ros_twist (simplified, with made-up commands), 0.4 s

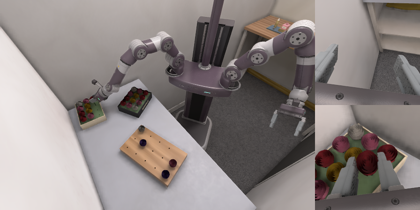R 446 -641 117, 18 -79 -58, -98 -22 0, 34. L 304 483 176, 75 -8 -66, -40 -85 -35, 94. Base. Camera 929 93 904, -57 -29 -77, -39 92 -5

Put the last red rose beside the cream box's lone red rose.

right_twist: {linear: {x: 0.001, y: 0.001, z: -0.012}, angular: {x: 0.00, y: 0.00, z: 0.00}}
right_gripper: {position: 0.032}
left_twist: {linear: {x: 0.000, y: 0.000, z: 0.000}, angular: {x: 0.00, y: 0.00, z: 0.00}}
left_gripper: {position: 0.094}
cmd_vel: {linear: {x: 0.000, y: 0.000}, angular: {z: 0.000}}
